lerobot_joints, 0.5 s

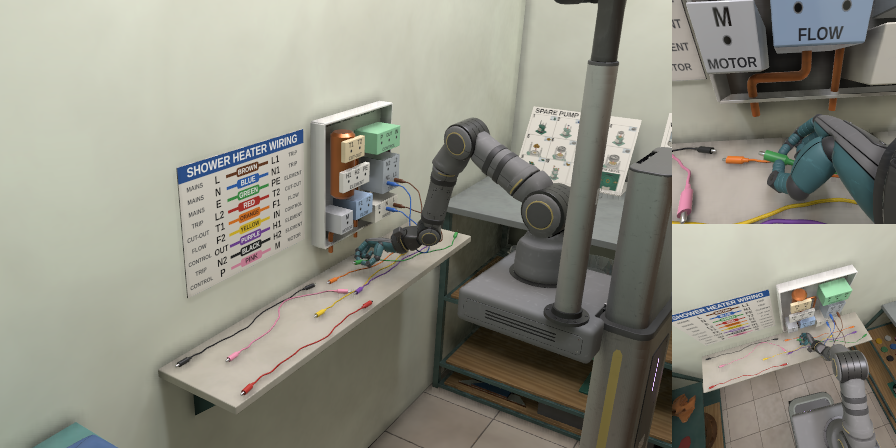R joints 5 56 -7 107 -43 -52 77, 569 35 39, 29 70 -65, 95 -31 8, 2, tips 14 26 91, 16 44 93, 6 37 53. Torso joints 589. Base. Camera -471 1410 835, 59 -72 -37, -77 -63 1
{"j1.pos": 4.5, "j2.pos": 55.9, "j3.pos": -7.4, "j4.pos": 107.1, "j5.pos": -42.8, "j6.pos": -51.9, "j7.pos": 77.1, "grip.pos": 3, "thumb_x.pos": 14.0, "thumb_y.pos": 25.9, "thumb_z.pos": 90.7, "index_x.pos": 15.8, "index_y.pos": 44.2, "index_z.pos": 92.7, "middle_x.pos": 5.5, "middle_y.pos": 37.1, "middle_z.pos": 53.0, "t1.pos": 588.8, "forward.pos": 0.0, "left.pos": 0.0, "turn_left.pos": 0.0}

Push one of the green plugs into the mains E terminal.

{"j1.pos": 4.2, "j2.pos": 48.3, "j3.pos": -7.7, "j4.pos": 121.2, "j5.pos": -14.2, "j6.pos": -60.4, "j7.pos": 66.9, "grip.pos": 0, "thumb_x.pos": 15.6, "thumb_y.pos": 38.7, "thumb_z.pos": 84.3, "index_x.pos": 18.7, "index_y.pos": 31.1, "index_z.pos": 83.6, "middle_x.pos": 5.5, "middle_y.pos": 37.1, "middle_z.pos": 53.6, "t1.pos": 588.9, "forward.pos": 0.0, "left.pos": 0.0, "turn_left.pos": 0.0}
